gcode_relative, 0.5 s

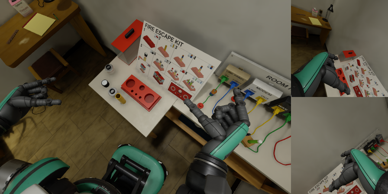R 545 -196 439, 78 58 -25, 60 -80 1, 72, tips 15 -12 123, 15 106 124, 6 44 74, -10 40 66, -21 39 60. L 390 235 417, 72 -52 -45, -46 -85 25, 71, tips 15 12 123, 15 -105 124, 6 -43 74, -10 -40 66, -21 -39 60. Base. Camera 401 -132 754, 24 26 -94, 44 -89 -13

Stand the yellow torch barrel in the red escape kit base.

T1 G91 G1 X0.0 Y0.0 Z0.0 A0.0 B0.0 C0.0 S71.7
T2 G91 G1 X7.0 Y4.3 Z-17.1 A7.8 B0.7 C-16.7 S40.7
T2 M100 (thumb) 0.3 -19.8 0.7
T2 M100 (index) 0.1 19.5 1.2
